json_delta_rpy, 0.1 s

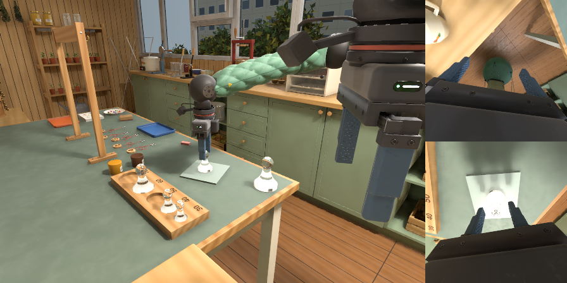R 924 -283 72, 0 0 -100, 0 -100 0, 52. L 619 169 268, 0 0 -100, 0 -100 0, 110. Camera 717 445 406, 22 -90 -36, -97 -24 -1

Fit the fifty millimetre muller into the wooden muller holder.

{"right": {"position": {"x": -0.1, "y": 0.3, "z": -3.3}}}
